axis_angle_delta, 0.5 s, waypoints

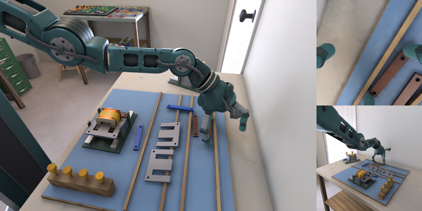R 737 130 40, 26 0 -96, -96 0 -26, 107, tips 0 -62 152, 53 31 152, -54 31 152. Base. Camera 665 -288 455, -21 74 -64, 97 25 -3

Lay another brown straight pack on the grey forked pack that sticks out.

position: 0.1 -0.1 -0.4; rotation: -0.08 -0.95 0.31 0.1; gripper: 7.8; thumb: 0.0 1.2 0.0; index: -1.3 -0.7 0.0; middle: 1.3 -0.7 0.0
